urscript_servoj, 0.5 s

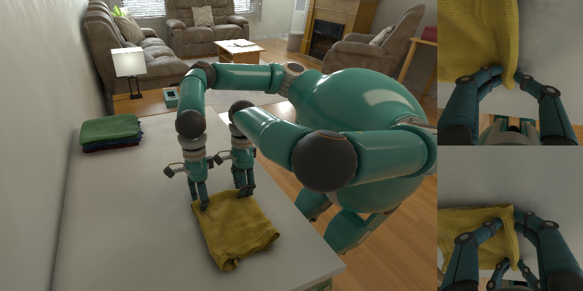R joints 121 42 -81 87 -79 81 -17, 522 12 21, -2 11 -99, -3 -99 -11, 17, tips 0 -22 146, 12 12 147, -12 12 147. L joints 130 41 -88 113 -80 84 6, 397 10 21, 4 11 -99, -4 -99 -11, 17, tips 0 14 145, 12 -20 147, -12 -21 147. Torso joints 366. Base. Camera 663 508 555, -31 -77 -56, -93 37 0
servoj([2.1049, 0.7257, -1.4100, 1.5266, -1.3778, 1.4058, -0.2981]) # right
rq_move(220) # right
set_thumb([0.000, -0.022, 0.146]) # right
set_index([0.012, 0.012, 0.147]) # right
set_middle([-0.012, 0.012, 0.147]) # right
servoj([2.2616, 0.7228, -1.5287, 1.9801, -1.3908, 1.4644, 0.0999]) # left
rq_move(220) # left
set_thumb([0.000, 0.014, 0.145]) # left
set_index([0.012, -0.020, 0.147]) # left
set_middle([-0.012, -0.021, 0.147]) # left
set_torso([0.366])
set_base([0.000, 0.000, 0.0000])

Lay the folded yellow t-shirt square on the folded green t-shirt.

servoj([2.1060, 0.7146, -1.4135, 1.5143, -1.3779, 1.4105, -0.2989]) # right
rq_move(236) # right
set_thumb([0.000, -0.024, 0.145]) # right
set_index([0.012, 0.003, 0.146]) # right
set_middle([-0.012, 0.002, 0.146]) # right
servoj([2.2572, 0.7307, -1.5284, 1.9855, -1.3934, 1.4588, 0.0962]) # left
rq_move(255) # left
set_thumb([0.000, 0.005, 0.146]) # left
set_index([0.012, -0.014, 0.146]) # left
set_middle([-0.012, -0.013, 0.147]) # left
set_base([0.000, 0.000, 0.0001])
